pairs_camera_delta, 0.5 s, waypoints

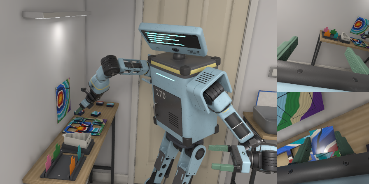R -411 131 1764, -65 63 42, 30 -29 91, 54. L 285 247 965, -99 -3 16, 16 -35 92, 110. Base. Camera 782, 5 -95 -31

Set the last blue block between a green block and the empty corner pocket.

R: position x=-1 y=+13 z=-40 rotation rx=-1.8 ry=+31.9 rz=+10.7 grip=-10 | L: position x=+0 y=+0 z=+0 | base forward=+0 left=+0 turn_left=+0.0
